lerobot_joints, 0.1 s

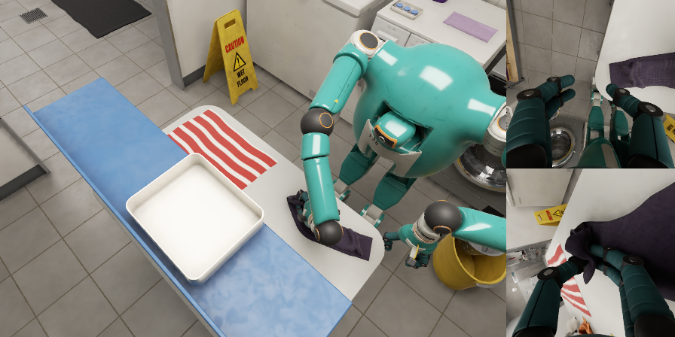R joints 102 12 -105 49 108 -112 -1, 442 -98 853, -42 -61 -67, 37 56 -74, 0, tips 0 -7 145, 12 6 145, -12 8 145. L joints 84 72 -63 118 -89 90 -15, 418 221 943, 1 1 -100, 17 -99 -1, 46, tips 0 32 146, 12 -31 146, -12 -31 147. Torso joints 459. Base. Camera 929 112 1809, -41 -37 -83, -69 72 2
{"right_j1.pos": 101.8, "right_j2.pos": 11.5, "right_j3.pos": -104.7, "right_j4.pos": 49.1, "right_j5.pos": 107.6, "right_j6.pos": -112.0, "right_j7.pos": -1.0, "right_grip.pos": 0, "right_thumb_x.pos": 0.0, "right_thumb_y.pos": -7.5, "right_thumb_z.pos": 144.8, "right_index_x.pos": 11.5, "right_index_y.pos": 6.4, "right_index_z.pos": 145.0, "right_middle_x.pos": -11.5, "right_middle_y.pos": 7.6, "right_middle_z.pos": 145.4, "left_j1.pos": 83.9, "left_j2.pos": 71.8, "left_j3.pos": -63.0, "left_j4.pos": 118.5, "left_j5.pos": -88.5, "left_j6.pos": 90.2, "left_j7.pos": -14.6, "left_grip.pos": 36, "left_thumb_x.pos": 0.0, "left_thumb_y.pos": 31.7, "left_thumb_z.pos": 145.6, "left_index_x.pos": 11.5, "left_index_y.pos": -31.1, "left_index_z.pos": 146.5, "left_middle_x.pos": -11.5, "left_middle_y.pos": -30.8, "left_middle_z.pos": 146.8, "t1.pos": 459.2, "forward.pos": 0.0, "left.pos": 0.0, "turn_left.pos": 0.0}

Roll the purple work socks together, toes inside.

{"right_j1.pos": 103.5, "right_j2.pos": 11.8, "right_j3.pos": -108.0, "right_j4.pos": 50.3, "right_j5.pos": 110.9, "right_j6.pos": -110.3, "right_j7.pos": -1.0, "right_grip.pos": 19, "right_thumb_x.pos": 0.0, "right_thumb_y.pos": -22.7, "right_thumb_z.pos": 145.2, "right_index_x.pos": 11.5, "right_index_y.pos": 21.2, "right_index_z.pos": 146.5, "right_middle_x.pos": -11.5, "right_middle_y.pos": 21.2, "right_middle_z.pos": 146.4, "left_j1.pos": 83.9, "left_j2.pos": 71.8, "left_j3.pos": -63.0, "left_j4.pos": 118.4, "left_j5.pos": -88.5, "left_j6.pos": 90.2, "left_j7.pos": -14.6, "left_grip.pos": 36, "left_thumb_x.pos": 0.0, "left_thumb_y.pos": 31.7, "left_thumb_z.pos": 145.7, "left_index_x.pos": 11.5, "left_index_y.pos": -31.8, "left_index_z.pos": 146.5, "left_middle_x.pos": -11.5, "left_middle_y.pos": -30.7, "left_middle_z.pos": 146.8, "t1.pos": 459.3, "forward.pos": -0.1, "left.pos": -0.1, "turn_left.pos": 0.0}
